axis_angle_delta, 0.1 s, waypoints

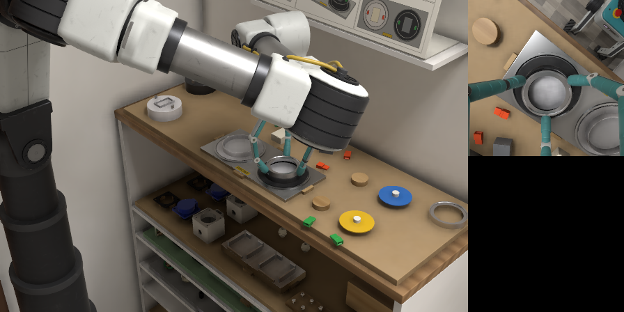R 471 -206 909, 0 -1 -100, -12 99 -1, 68, tips 0 -39 199, 35 21 200, -36 21 199. Base. Camera -375 -1000 1688, 56 63 -55, 74 -67 -2

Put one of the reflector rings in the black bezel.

position: 0.0 0.0 0.1; rotation: -0.04 -0.23 -0.97 0.8; gripper: 6.8; thumb: 0.0 -0.1 0.0; index: 0.0 0.0 0.1; middle: 0.0 0.0 0.1
base: 0.0 0.0 0.0
